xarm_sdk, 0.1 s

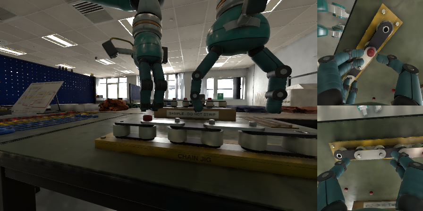R 382 -120 96, 0 0 -100, 25 97 0, 97, tips 0 -57 146, 12 56 147, -12 56 147. L 421 32 80, 1 0 -100, 96 28 1, 26, tips 0 22 130, 12 -21 131, -12 -20 131. Base. Camera 185 3 101, 100 3 -5, 3 -100 0
right.set_servo_cartesian([382.3, -120.2, 96.0, 179.8, 0.2, 165.7])
right.set_gripper_position(651)
right.move_thumb(0.0, -57.4, 145.5)
right.move_index(11.5, 56.4, 146.8)
right.move_middle(-11.5, 56.3, 146.8)
left.set_servo_cartesian([420.6, 31.8, 80.5, 179.4, 0.2, 106.6])
left.set_gripper_position(173)
left.move_thumb(0.0, 22.1, 130.2)
left.move_index(11.5, -20.8, 131.0)
left.move_middle(-11.5, -20.5, 130.7)
base.move(0.0, 0.0, 0.0)

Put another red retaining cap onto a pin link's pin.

right.set_servo_cartesian([382.2, -120.4, 95.9, 179.8, 0.2, 165.7])
right.set_gripper_position(657)
right.move_thumb(0.0, -57.3, 145.6)
right.move_index(11.5, 56.8, 146.8)
right.move_middle(-11.5, 56.7, 146.8)
left.set_servo_cartesian([423.5, 32.4, 82.0, 179.3, 0.1, 106.5])
left.set_gripper_position(177)
left.move_thumb(0.0, 22.1, 129.6)
left.move_index(11.5, -20.9, 130.9)
left.move_middle(-11.5, -20.8, 130.5)
base.move(0.2, -0.1, 0.0)
